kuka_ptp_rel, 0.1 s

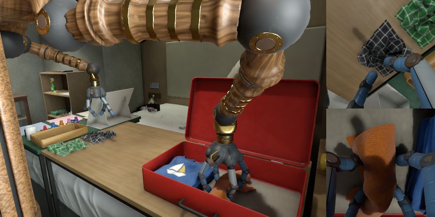R joints 79 89 -128 113 72 -56 -6, 480 -487 32, 0 0 -100, 69 72 0, 87, tips 0 -54 179, 54 0 178, 0 53 178, -61 0 179. L joints 71 96 -113 120 84 -68 50, 545 396 179, 0 1 -100, -100 -3 0, 26, tips 0 23 179, 146 0 157, 0 -23 179, -146 0 157. Torso joints 396. Base. Camera -184 -768 502, 75 63 -23, 64 -77 -4

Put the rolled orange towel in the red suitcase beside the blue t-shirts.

R: PTP_REL {A1 0.17, A2 0.41, A3 0.35, A4 0.44, A5 0.36, A6 -0.24, A7 -0.03}
R: GRIP(86.8)
L: GRIP(26.5)
